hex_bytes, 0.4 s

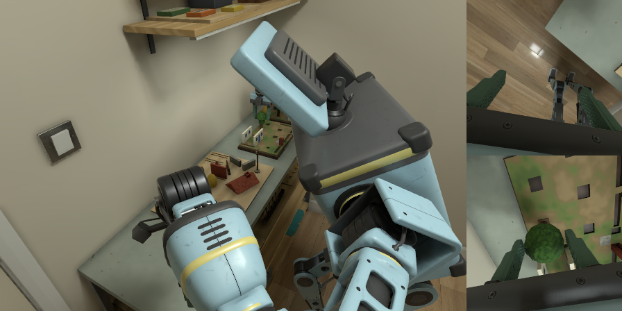R 119 636 1295, 0 100 0, 87 0 -50, 61. L -88 497 332, 1 100 0, 9 0 100, 110. Base. Camera 741, -2 56 83, 100 4 0

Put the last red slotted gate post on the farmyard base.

80280273680080080071B800800800800800800000800800800
